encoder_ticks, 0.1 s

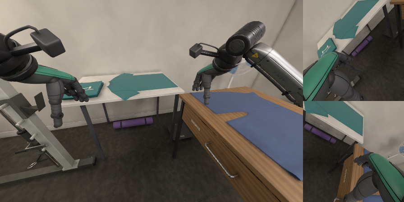R joints 89 45 -46 103 -123 100 -139, 587 -199 1029, 0 0 -100, 100 0 0, 96, tips 15 -12 123, 21 106 124, 4 106 125, -13 107 122, -28 104 102. L joints 103 70 -54 129 81 -98 54, 451 225 1052, 0 0 -100, -100 0 0, 96, tips 15 12 123, 21 -106 124, 4 -106 125, -13 -107 122, -28 -104 102. Torso joints 162. Base. Head 0 17. Camera 200 -1 1226, 86 0 -51, 0 -100 0
3064,2556,1527,3218,654,3182,472,96,15,-12,123,21,106,124,4,106,125,-13,107,122,-28,104,102,3219,2846,1433,3513,2967,938,2664,96,15,12,123,21,-106,124,4,-106,125,-13,-107,122,-28,-104,102,162,0,0,2048,2048,2244

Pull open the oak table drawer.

3063,2558,1529,3221,656,3182,473,96,15,-12,123,21,106,124,4,106,125,-13,107,122,-28,104,102,3220,2845,1434,3515,2968,936,2666,96,15,12,123,21,-106,124,4,-106,125,-13,-107,122,-28,-104,102,162,22,6,2041,2047,2244
